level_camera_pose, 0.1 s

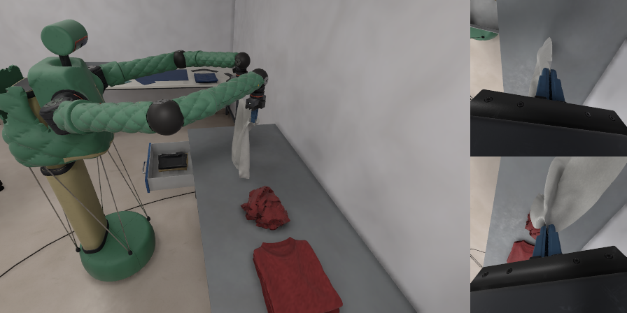R 125 543 1080, 0 100 1, 59 0 80, 2. L 59 541 1376, 0 100 0, 98 0 22, 2. Base. Camera 1814, 3 58 81, 100 -5 0
R531636520500600501559500580002 L515635594500600500598500522002 B500500500

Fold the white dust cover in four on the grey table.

R531635520500600501560500580003 L515635594500600500598500521000
